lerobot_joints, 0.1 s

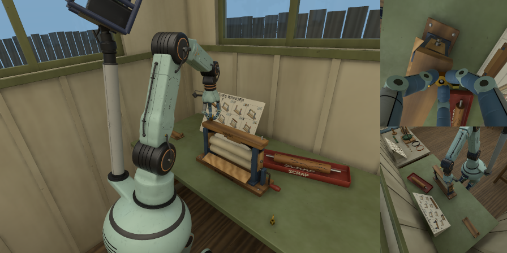R joints -19 8 102 -4 62 29, 406 132 266, -2 -2 -100, 99 -14 -2, 13, tips 0 -16 147, 11 5 146, -13 7 147. Torso joints 208. Base. Camera -347 -580 740, 57 68 -45, 74 -67 -8
{"j1.pos": -18.7, "j2.pos": 8.0, "j3.pos": 102.2, "j4.pos": -4.5, "j5.pos": 61.7, "j6.pos": 28.9, "grip.pos": 9, "thumb_x.pos": 0.0, "thumb_y.pos": -16.4, "thumb_z.pos": 146.9, "index_x.pos": 11.2, "index_y.pos": 5.1, "index_z.pos": 146.0, "middle_x.pos": -12.7, "middle_y.pos": 7.3, "middle_z.pos": 146.8, "t1.pos": 208.1, "forward.pos": 0.0, "left.pos": 0.0, "turn_left.pos": 0.0}

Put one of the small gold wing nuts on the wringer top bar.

{"j1.pos": -18.2, "j2.pos": 8.0, "j3.pos": 102.4, "j4.pos": -3.8, "j5.pos": 61.2, "j6.pos": 53.1, "grip.pos": 0, "thumb_x.pos": 0.0, "thumb_y.pos": -6.3, "thumb_z.pos": 142.7, "index_x.pos": 3.2, "index_y.pos": 0.1, "index_z.pos": 142.0, "middle_x.pos": -1.7, "middle_y.pos": -4.7, "middle_z.pos": 139.8, "t1.pos": 208.0, "forward.pos": -0.1, "left.pos": 0.0, "turn_left.pos": 0.0}
